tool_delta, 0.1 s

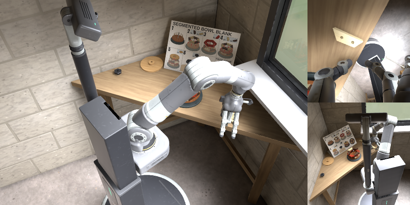R 296 1304 1029, -22 97 -3, -4 -4 -100, 36, tips 0 -31 176, 30 124 157, 0 28 178, -30 124 157. Base. Camera 1355, -4 75 66, 100 6 0

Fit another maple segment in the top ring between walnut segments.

R502501500497508483501t500500500i500500500m500500500r500501499 B500500500
